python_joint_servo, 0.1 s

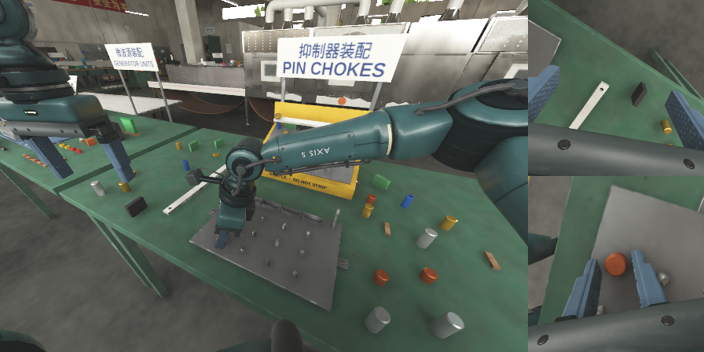R joints 110 3 -106 96 -66 55 -15, 362 131 885, -6 33 -94, 98 18 0, 32. L joints 144 69 -112 112 119 -110 45, 341 327 1060, 0 0 -100, 0 100 0, 110. Torso joints 281. Base. Head 6 34. Camera 117 9 1226, 82 8 -57, 10 -99 0
right.servo_j([1.919, 0.055, -1.847, 1.677, -1.144, 0.960, -0.264])
right.gripper.move(0.032)
left.servo_j([2.519, 1.201, -1.948, 1.961, 2.080, -1.920, 0.786])
left.gripper.move(0.110)
torso.move(0.281)
base.move(0.000, 0.000, 0.000)
head.move(0.101, 0.602)

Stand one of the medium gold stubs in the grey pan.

right.servo_j([1.974, 0.108, -1.835, 1.700, -1.097, 0.995, -0.262])
left.servo_j([2.518, 1.201, -1.948, 1.963, 2.079, -1.918, 0.787])
head.move(0.102, 0.602)
